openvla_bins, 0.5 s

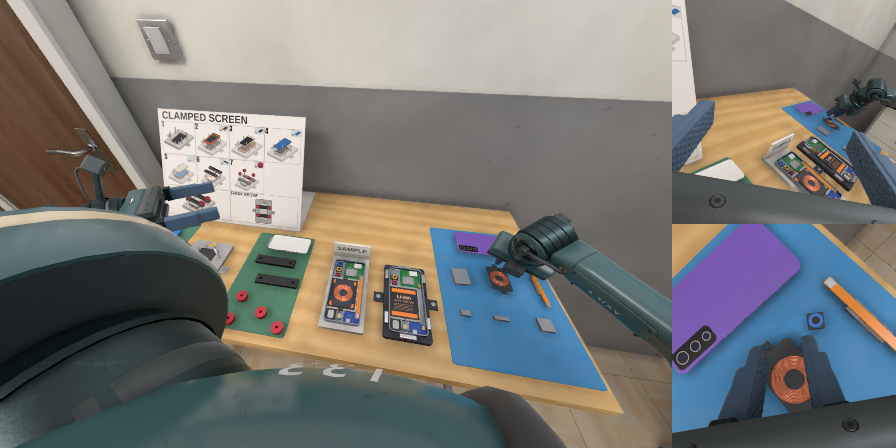R 423 99 577, 34 36 87, 75 46 -48, 29. L -234 -45 432, 89 -26 38, 46 48 -75, 110. Base. Camera 513, 0 -73 -68

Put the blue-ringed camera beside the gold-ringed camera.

158 131 133 138 146 131 67 128 128 128 128 128 128 255 128 128 128
